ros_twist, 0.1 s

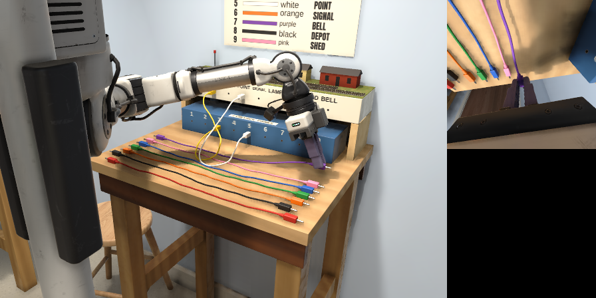R 721 -198 51, 4 -41 -91, 99 10 0, 11. Base. Camera -59 -447 407, 77 50 -38, 55 -84 1

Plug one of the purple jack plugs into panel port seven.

twist: {linear: {x: 0.014, y: 0.051, z: 0.067}, angular: {x: 0.00, y: 0.00, z: 0.71}}
gripper: {position: 0.000}
cmd_vel: {linear: {x: 0.000, y: 0.000}, angular: {z: 0.00}}
